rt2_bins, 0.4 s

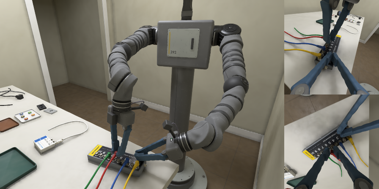R 736 -104 74, 16 -6 -99, 44 90 2, 12. L 705 -37 46, 17 -88 -45, -98 -18 -1, 0. Camera 1166 163 502, -86 -34 -39, -36 93 -2

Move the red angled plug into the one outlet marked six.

0 128 123 126 126 123 96 255 128 128 128 128 128 128 255
